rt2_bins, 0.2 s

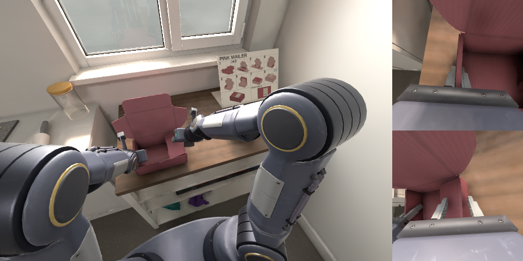R 482 -88 830, 53 31 -79, 0 -93 -36, 48. L 479 115 786, 60 0 -80, -1 -100 -1, 9. Base. Head -18 47. Camera 47 -25 1356, 65 -21 -73, -31 -95 0

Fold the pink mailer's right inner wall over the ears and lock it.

0 128 129 120 102 119 125 144 128 128 128 128 128 128 239 128 128 128 128 128
